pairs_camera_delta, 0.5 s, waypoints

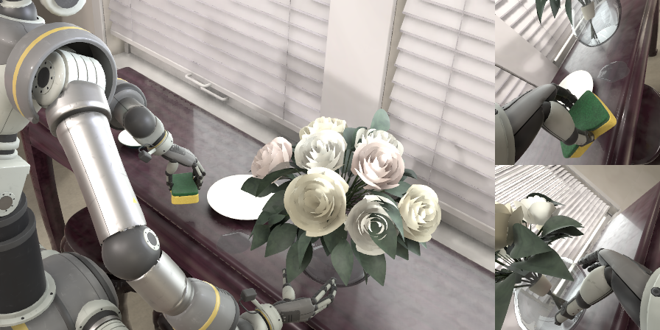R 126 232 1397, 30 -61 74, 95 19 -23, 81, tips 13 -10 103, 18 89 104, 3 90 105, -11 90 102, -24 88 86. L -155 50 1667, -2 84 55, -99 6 -13, 49, tips 14 -8 105, 17 -72 106, 3 -69 105, -11 -67 102, -23 -67 92. Camera 1725, 2 -84 -55

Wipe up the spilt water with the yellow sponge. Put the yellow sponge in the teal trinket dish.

R: position x=+0 y=+0 z=+0 rotation rx=-0.1 ry=+0.0 rz=+0.0 | L: position x=+46 y=+57 z=-38 rotation rx=-0.5 ry=+12.1 rz=+7.7 grip=-15 thumb thumb_x=+0 thumb_y=-5 thumb_z=+0 index index_x=+0 index_y=+2 index_z=+0 middle middle_x=+0 middle_y=+1 middle_z=+1 ring ring_x=+0 ring_y=+2 ring_z=+0 little little_x=+0 little_y=-1 little_z=+0
